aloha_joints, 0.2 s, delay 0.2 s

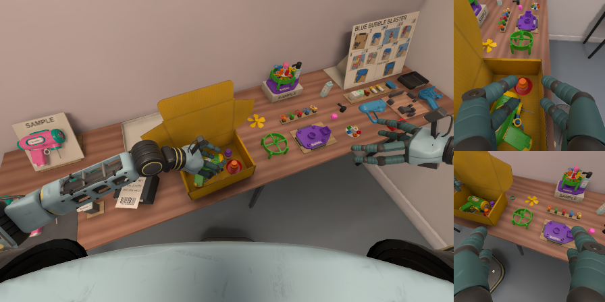R joints -34 40 50 124 93 -77 45, 385 -383 308, 59 49 -64, 64 -77 0, 112, tips 19 -66 131, 19 66 131, -19 66 131, -19 -66 131. L joints 21 53 -55 126 52 -40 82, 390 34 186, 32 -70 -64, -91 -42 0, 31, tips 19 24 131, 19 -24 131, -19 -24 131, -19 24 131. Torso joints 806. Base. Head 0 60. Camera 118 1 710, 50 0 -87, 0 -100 0
[0.359, 0.925, -0.962, 2.195, 0.911, -0.693, 1.428, 0.28, 0.019, 0.024, 0.131, 0.019, -0.024, 0.131, -0.019, -0.024, 0.131, -0.019, 0.024, 0.131, -0.595, 0.693, 0.879, 2.168, 1.621, -1.352, 0.793, 1.00, 0.019, -0.066, 0.131, 0.019, 0.066, 0.131, -0.019, 0.066, 0.131, -0.019, -0.066, 0.131, 0.806, 0.000, 0.000, 0.000, 0.001, 1.045]

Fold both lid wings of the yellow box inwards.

[0.362, 0.923, -0.963, 2.189, 0.916, -0.693, 1.424, 0.28, 0.019, 0.024, 0.131, 0.019, -0.024, 0.131, -0.019, -0.024, 0.131, -0.019, 0.024, 0.131, -0.592, 0.698, 0.873, 2.165, 1.619, -1.349, 0.796, 1.00, 0.019, -0.066, 0.131, 0.019, 0.066, 0.131, -0.019, 0.066, 0.131, -0.019, -0.066, 0.131, 0.806, -0.037, -0.085, 0.223, 0.002, 1.045]
